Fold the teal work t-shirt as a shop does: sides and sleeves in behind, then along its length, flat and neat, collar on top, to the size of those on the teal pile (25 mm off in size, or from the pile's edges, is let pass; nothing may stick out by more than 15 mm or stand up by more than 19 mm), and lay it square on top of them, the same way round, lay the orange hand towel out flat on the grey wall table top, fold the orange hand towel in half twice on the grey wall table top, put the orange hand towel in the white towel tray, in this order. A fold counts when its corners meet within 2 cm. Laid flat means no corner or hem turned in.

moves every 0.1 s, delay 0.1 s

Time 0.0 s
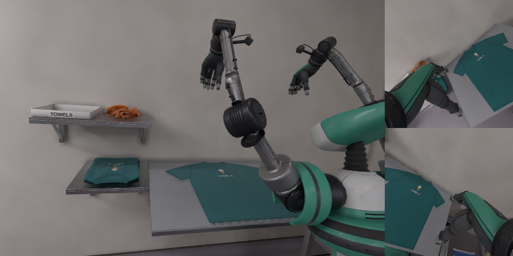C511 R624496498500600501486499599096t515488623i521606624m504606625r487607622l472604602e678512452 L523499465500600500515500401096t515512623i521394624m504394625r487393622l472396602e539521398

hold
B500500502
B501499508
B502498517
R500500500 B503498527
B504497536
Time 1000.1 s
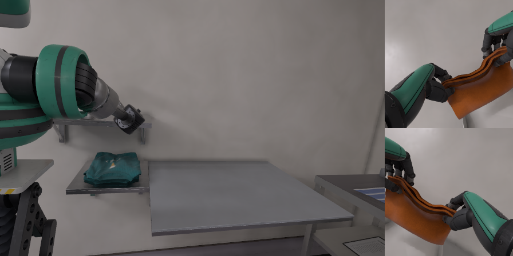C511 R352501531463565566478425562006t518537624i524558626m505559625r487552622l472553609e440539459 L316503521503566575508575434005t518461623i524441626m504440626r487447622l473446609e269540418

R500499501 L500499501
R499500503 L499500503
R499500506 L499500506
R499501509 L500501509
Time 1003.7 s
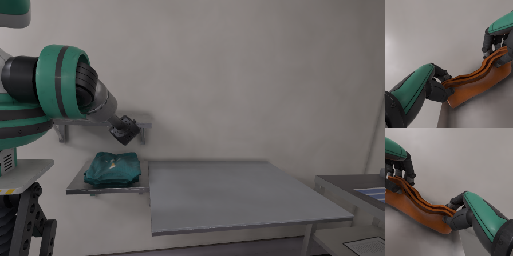C511 R351532547464569563478428566006t518537624i524557626m505558625r487552622l472553609e437549454 L314534538504569573509572431005t518461623i524441626m504440626r487447622l473446609e276550416

R500501499
hold
hold
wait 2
R500500499
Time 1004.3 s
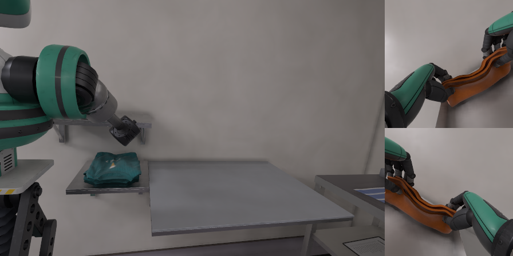C511 R351533547465569563478428566006t518537624i524557626m505558625r487552622l472553609e437550453 L315535537504570572509571430005t518461623i524441626m504440626r487447622l473446609e276550416

L500500499
R500502498 L500502498
R500503497499500499500 L500503497
R501504496 L500504496
R501503495 L500504496
R501504495 L500504495
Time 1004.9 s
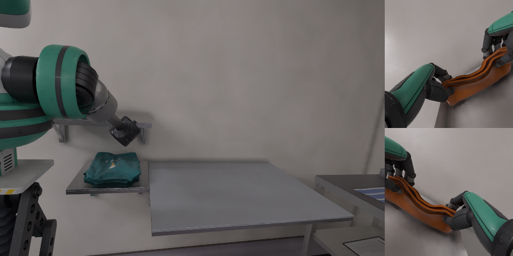C511 R351534546465570562477429567006t518537624i524557626m505558625r487552622l472553609e438550453 L315536536504569572509571430005t518461623i524441626m504440626r487447622l473446609e276551415

R500504496499500500500 L500504496499500500500
R500504496 L500504496
R500504496 L500504496
R501505496499500500500 L501504496499500500500
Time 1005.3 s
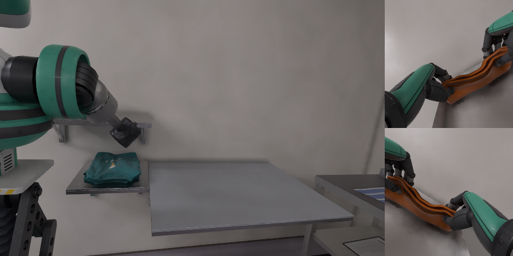C511 R352536544465570562477430567006t518537624i524557626m505558625r487552622l472553609e439551452 L315538534504570571509571430005t518461623i524441626m504441626r487447622l473446609e276552414

R501505496 L501504496
R501504496499500499500 L501505496499500500500
R501504496499500499500 L500505496499500500500
R500504496498500499500 L500504497498500500500
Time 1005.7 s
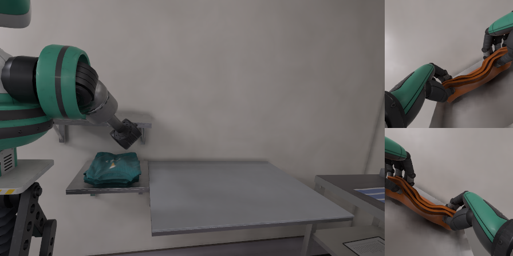C511 R352538543465571561477430568006t518537624i524557626m505558625r487552622l472553609e439552451 L315540533504571571509570429005t518461623i524441626m504441626r487447622l473446609e275553412

R500505496 L501503497
R501504497499500500500 L501503497499500500500t501470485i495520492
R501503498499500500500 L501503497
R501501498499500500500 L501502498499500500500i497521492
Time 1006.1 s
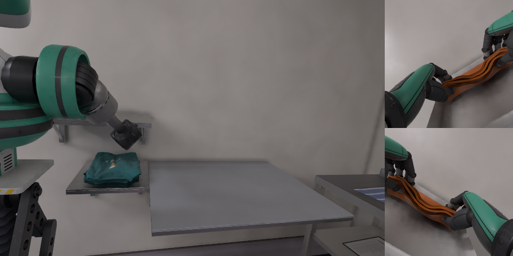C511 R352540541466573560477432569006t518537624i524557626m505558625r487552622l472553609e440553450 L315542532504572569509569428005t518461623i523441626m504441625r487447622l473446609e275554412

Lm500510496
hold
Lr500501500l499501500
Li497521491r500502500
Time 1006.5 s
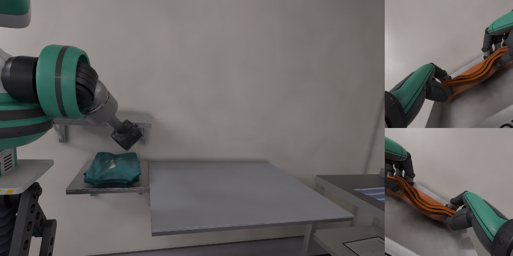C511 R352541541466573559477432570006t518537624i524557626m505558625r487552622l472553609e440553450 L316542531504573569510568427005t518461623i523441626m503441625r487447622l473446609e275554411

hold
Lt502469485
hold
Lt502470485
R498499501t500525490i496486495m500493497r500501500l500502500 L500498502t501478490i498516494m501507497r500498499l500498500
R496498501t498510497i496495498m500497499r500505500l500506500 L501496503500499499500t499492497i499507497m501503498r500495499l500495500
R496498502499500500500t498493500i498506499m499506500r501510500l499512500 L501496504499499499500t498509501i500495499m501494500r501489500l500488500
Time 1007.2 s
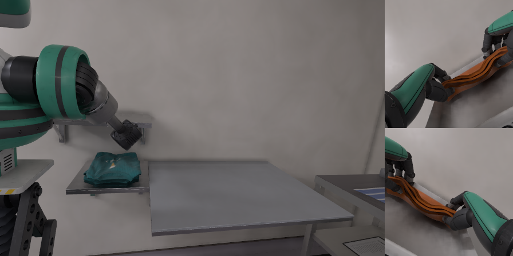C511 R352540541466573559477432570007t517537624i523558626m504558625r487553622l472554609e440553450 L316542532504573569510568427005t517461624i521441626m503441625r487448622l472446609e275554412

R498498502498501500500t498498500i499501499m500501500r500506499l500506500 L501497503497500499500t498504501i500500499m501500500r501493500l500493500
R500499502496501499500t498493500i499506499m500506499r500508499l500507500 L500499502495500499500t497510501i500496499m500495500r500491500l501492500e497491506
R500501500494500499500i499503500m500502500r500503500 L500501501494500499500t498506500i500498499m500498499r500497500l500497500
R500502499492500498500t499490500i499509500m500507500r500508500l500508500 L500502499493500499500t498511499i500492499m500491499r500492500l500492500
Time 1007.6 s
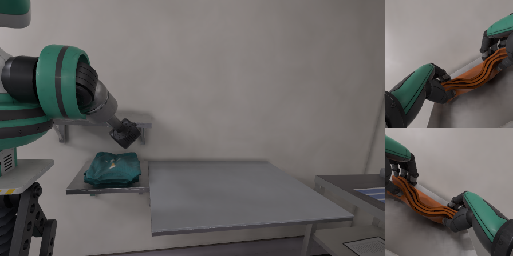C511 R351540542467576557477435573017t515531624i521563625m504563625r487562621l472564609e438552451 L316541533505576565511564424017t515470625i521437625m504437626r488437622l473436609e275552414

R500503497492500498500t500496500i500502500m500502500r500503500l500503500e501492507 L501503497492500498500t500503500i500498500m500498500r500498500l500498500
R501502494492500498500t500494500i500506500m500506500r500507500l500507500 L501502494492500498500t500504500i500495501m500495501r500494500l500493500
R502501492492500499500t501500500i501501500m500502500r500503500l500503500 L501502492491500498500t501502500i500496500m500497500r500495500
R502500490492500499500t501495500i501507500m500507500r500507500l500508500 L502500490492500499500t501505500i500493500m500493500r500492500l500492500
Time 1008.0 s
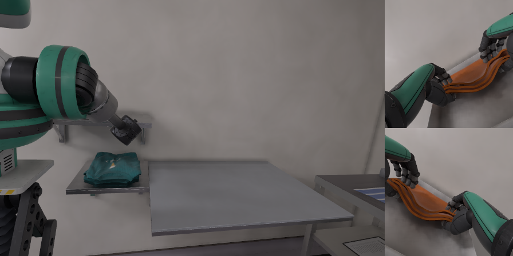C511 R351542540469582548475445579030t514524624i521569625m504568625r487569622l472570609e438549454 L316543531507582557513555418029t514476624i521432625m504432626r488432622l473430609e275549416

R502498489492500498500r500505500 L503498489493500499500
R502496488493500498500t500496500i500504500 L502496489494500498500
R502493489494500498500 L502493489494500498500t500502500i500498500l500498500
R502489491496500499500t500498500i500501500m500502500r500502500l500501500 L502488491495500499500m500499500r500499500
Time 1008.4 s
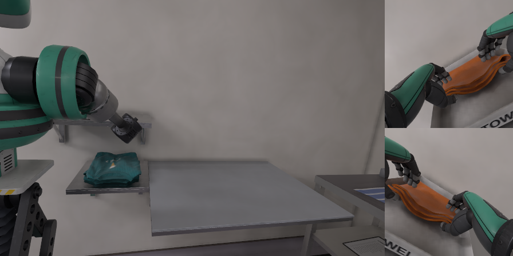C511 R352541535471587539474453585040t515520624i521574625m504574625r487574622l472577609e439548455 L317542526510587548514547413040t515480624i521426625m504426625r488425622l473423609e274548416

R502482494497500499500t500498500i500502500m500502500r500502500l500502500 L502483493496500500500t500502500i500498500m500498500r500498500l500498500
R502476496t500497500i500503500m500503500r500503500l500503500 L501476495t500503500i500498500m500497500r500497500l500498500
R501470496499500500500 L501471495i500498500l500498500
R500466495t500495500i500504500m500504500r500504500l500504500 L501466495t500505500i500496500m500496500r500496500l500496500
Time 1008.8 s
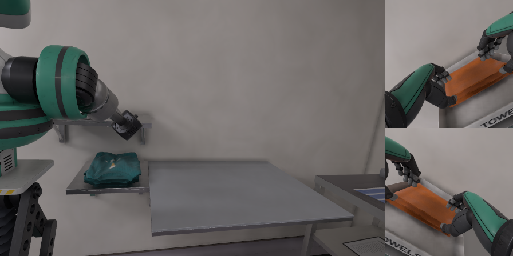C511 R353534533472589536474457586044t515517624i521577625m504576625r487577622l472579609e438545457 L318535523510589545515543411044t515483624i521424625m504423625r487423622l473421609e274545419

R500464493t500498500i500502500m500502500r500502500l500502500 L502465494t500502500i500498500m500498500r500498500l500498500e499483510
R501465492t500494500i500506500m500506500r500506500l501505500 L502465492t500506500i500494500m500495500r500494500l500495500
R502469491 L502469490m500496500r500496500l500496500
R501481493l500503500 L501481493
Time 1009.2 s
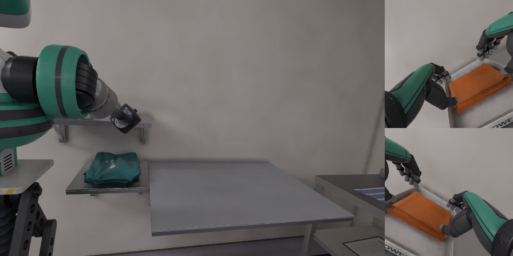C511 R353520530472589536474457586053t515513624i521581625m504581625r487582622l472584610e436539460 L319521521510589545515543411053t515487624i521419625m504419625r487418622l473416609e274539423

L500492497
R500499500 L500499500
hold
hold
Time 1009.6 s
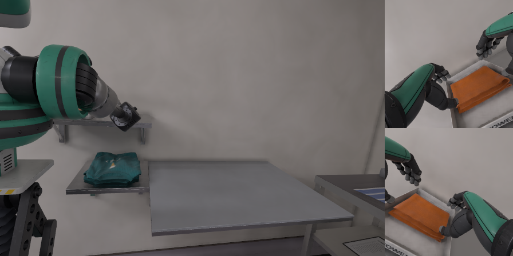C511 R354516529472589536474457586058t515510624i521583625m504583625r487584622l472585610e435537461 L319518519510589545515543411058t515490624i521417625m504417625r487417622l473414609e274537424

hold
hold
R501499499 L499500501499500500500
R503499497 L498500503498500500500t500499500i500501500m500501500r500501500l500501500
R507497495501500500500 L496500506497499500500
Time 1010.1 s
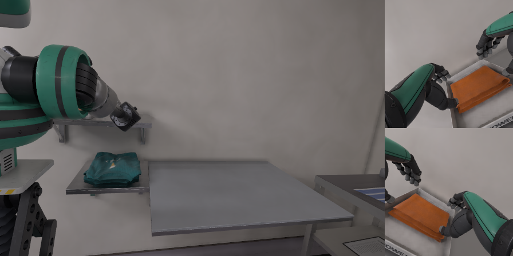C511 R354516528472589536474457586058t515510624i521583625m504583625r487584622l472585610e435537461 L319518520510589544515542411058t515490624i521417625m504417625r487417622l473414609e274537424

R511496493 L494500508495499500500t500498500i500502500m500502500r500502500l500502500
R514494490502500500500 L492500510493499500500t500495500i500502500m500501500
R517494487502500501500 L490501513492499500500t500498500i500502500m500502500r500502500
R518494486502500501500e520501493 L489502514492499500500t500497500i500502500l500501500
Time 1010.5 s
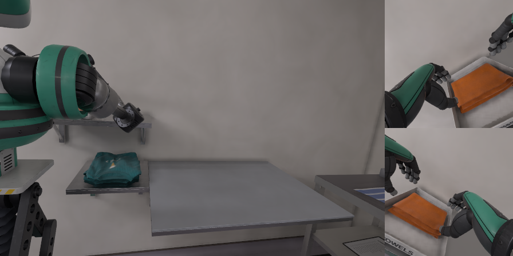C511 R359515525471588538474455585058t515510624i521583625m504583625r487584622l472585610e439538460 L316518523510593537516535408053t515487624i521419625m504418625r487418622l473417609e275534426

R519494486502500500500 L489503515492499500500t501493499i500505500m500503499r500502500l500502500
R519494485502500500500 L488504515491499500500t500499500i500501500m500501500r500502500
R519495484502500500500 L488505515491499500500t500495500i500503500m500502500r500503500l500503500
R518495484 L488505514492500500500t500501500i500501500l500501500
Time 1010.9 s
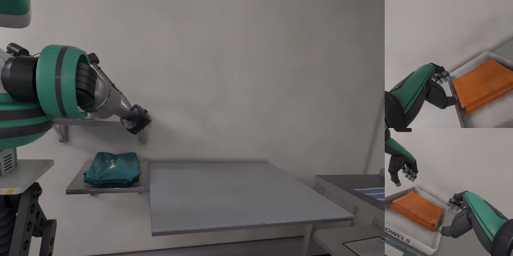C511 R366512519471586541475452584058t515510624i521583625m504583625r487584622l472585610e447538457 L311520529510596525517523404047t515483624i521422625m504421625r487420622l473419609e278529431

R518495484501500500500 L489506514492500500500t500498500i500502500m500501500r500502500l500502500
R518495484502500501500 L488507514492500500500t500493499i500504500m500502500
R518496484 L489508513493499500500t499500500i500500501m500501500r500502500l500502500
R515496486501500500500 L490508511494499500500t500496500i500502500m500502500
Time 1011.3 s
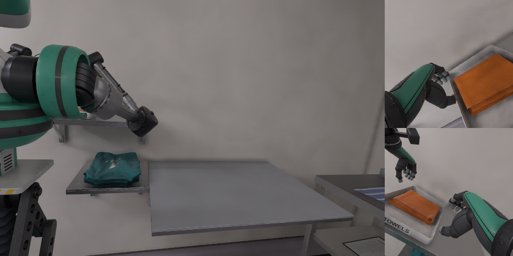C511 R374510513470585543475449582058t515510624i521583625m504583625r487584622l472585610e454539453 L306523534510599513518511402040t515479624i521425625m504422625r488423622l473421609e282523434

R512497489 L493506509495500500500t500504501i500499500
R508498492 L495504507497500500500
R505499495500500500500 L497503504498500500500t500503500m500501500
L498501502
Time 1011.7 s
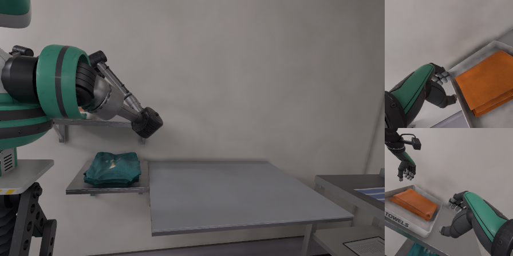C511 R378510509470585544475449582058t515510624i521583625m504583625r487584622l472585610e459539450 L303525537511599507518505402042t515481625i521424625m504424625r488424622l473422609e285519437

hold
hold
hold
L500500499
L500500497 B503500500
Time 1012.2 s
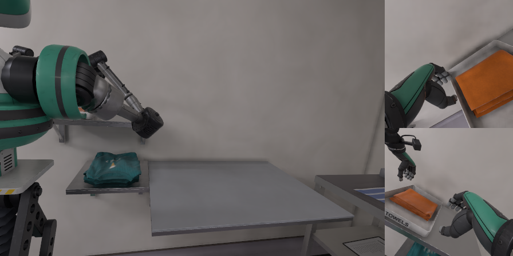C511 R379510509470585544475449582058t515510624i521583625m504583625r487584622l472585610e460539450 L303525537511599507518505402043t515482624i521424625m504424625r488424622l473422609e285518437

L501500494 B506500500
L501500492 B509500500
L502501491 B511500500
R500500501 L502500488 B513500500
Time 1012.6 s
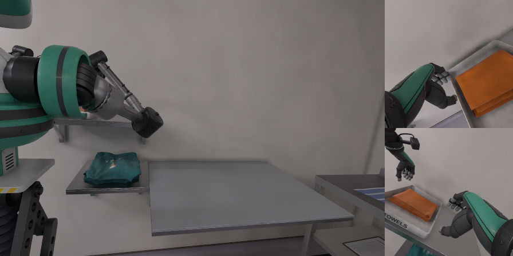C511 R378509511470585544475448582058t515510624i521583625m504583625r487584622l472585610e460539451 L303525537511599507518505402043t515482624i521424625m504424625r488424622l473422609e284520438

L503500486 B514500500
L503500485 B515500500
L503499485 B516500500
L502499486 B516500500
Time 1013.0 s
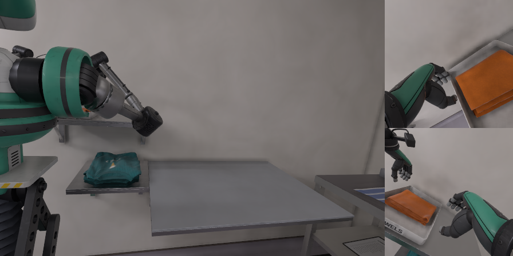C511 R377509517470585544475449582058t515510624i521583625m504583625r487584622l472585610e458539457 L303525537511599507518505402043t515482624i521424625m504424625r488424622l473422609e279523441

L503500487500500499500 B514500500
L502500488 B512500500
L502499489 B510500500
L502498490 B508500500
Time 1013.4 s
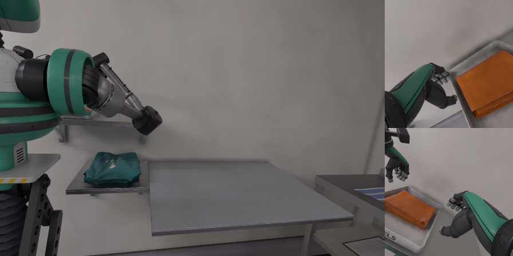C511 R376510523470585544475449582058t515510624i521583625m504583625r487584622l472585610e457539462 L303526538511599507518505402043t515482624i521424625m504424625r488424622l473422609e275526444

B505500500
hold
L500500499
hold
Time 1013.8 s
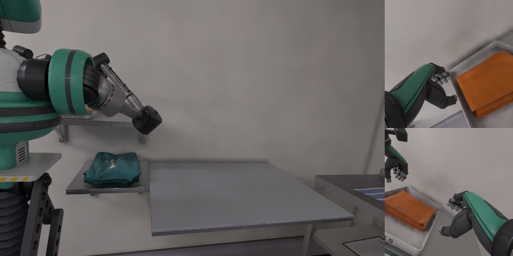C511 R375510524470585544475449582058t515510624i521583625m504583625r487584622l472585610e457539465 L303525538511599507518505402043t515482624i521424625m504424625r488424622l473422609e274527446

hold
hold
hold
L500500501
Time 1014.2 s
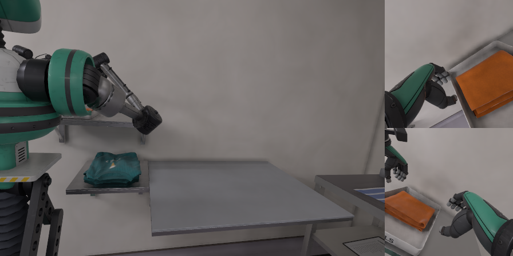C511 R375509524470585544475449582058t515510624i521583625m504583625r487584622l472585610e457539465 L303525537511599507518505402043t515482624i521424625m504424625r488424622l473422609e274527446

L501500501499500500500t500502500i500499500m500498500r500498500l499499500
L502500502497500499500
L503500503495501499500t500503500i500497500m500497500r500497500l500497500
L503500505494501498500
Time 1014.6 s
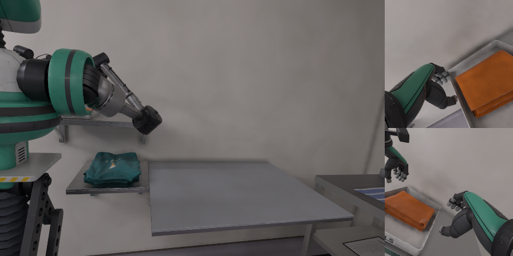C511 R375509524470585544475449582058t515510624i521583625m504583625r487584622l472585610e457539465 L303526538512599504518502402045t515483624i521423625m504423625r488422622l472421609e275526447

L504500507494501498500t500502500i500497500m500498500r500498500l500498500
L504501508494500498500t500503500i500498500m500498500r500498500l500498500
L505502508494501499500i500498500m500498500r500498500l500498500
L504502508494501499500t500503500i500498500m500497500r500497500l500497500
